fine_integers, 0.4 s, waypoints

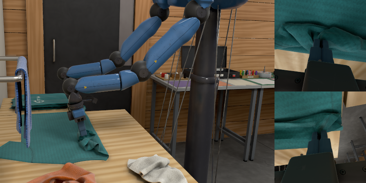R 521 -307 847, -43 0 -90, 0 -100 0, 5. L 581 151 858, -24 1 -97, 0 -100 -1, 4. Base. Camera 808 1505 1384, -33 -92 -23, -94 32 4
52113,-30724,84712,30630,-6,-6886,471,58121,15061,85784,-31136,19,3757,425,0,0,0

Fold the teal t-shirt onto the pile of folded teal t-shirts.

49524,-30786,85522,31098,-36,-3969,672,53252,14943,88545,-31370,19,991,0,-11,10,3
